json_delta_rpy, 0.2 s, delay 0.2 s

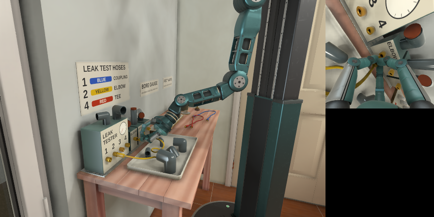R 521 -75 871, 73 -38 -57, -15 -90 41, 2, tips 0 -12 151, 1 0 145, -13 8 151. Base. Camera 648 741 1211, -26 -94 -24, -96 26 1

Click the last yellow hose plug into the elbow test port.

{"arm": {"position": {"x": -1.0, "y": 1.9, "z": 0.2}, "rotation": {"roll": -1.4, "pitch": -2.5, "yaw": -1.3}, "grip": 0.00, "index": {"index_x": 1.8, "index_y": 0.9, "index_z": 0.4}, "middle": {"middle_x": -0.9, "middle_y": 0.9, "middle_z": 1.3}}}
